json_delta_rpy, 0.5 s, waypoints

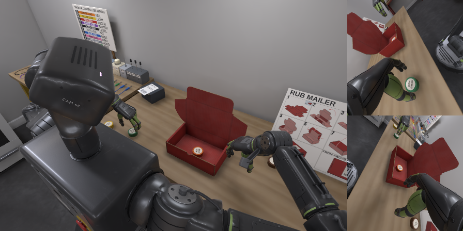R 422 -222 151, 10 -4 -99, 35 94 0, 76, tips 15 1 125, 23 92 126, 7 92 126, -10 40 66, -21 39 59. L 390 348 66, 5 1 -100, -19 98 0, 75, tips 15 -1 125, 24 -91 126, 6 -92 126, -10 -40 66, -21 -39 60. Base. Camera -102 -349 797, 60 49 -64, 59 -80 -6

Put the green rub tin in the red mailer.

{"right": {"position": {"x": 0.4, "y": 0.0, "z": -0.2}, "thumb": {"thumb_x": 0.1, "thumb_y": -0.6, "thumb_z": -0.1}, "index": {"index_x": -0.1, "index_y": 0.0, "index_z": 0.0}, "middle": {"middle_x": 0.0, "middle_y": 0.1, "middle_z": 0.0}, "ring": {"ring_x": -0.1, "ring_y": 0.1, "ring_z": 0.2}, "little": {"little_x": 0.4, "little_y": 0.0, "little_z": 0.0}}, "left": {"position": {"x": 12.3, "y": 0.2, "z": -45.8}, "grip": 0.69, "thumb": {"thumb_x": 0.1, "thumb_y": -4.0, "thumb_z": 0.0}, "index": {"index_x": 0.0, "index_y": 4.1, "index_z": 0.0}, "middle": {"middle_x": 0.0, "middle_y": 8.2, "middle_z": 0.0}, "little": {"little_x": 0.3, "little_y": 0.0, "little_z": 0.1}}, "base": {"forward": 0.0, "left": -0.1, "turn_left": 0.0}}
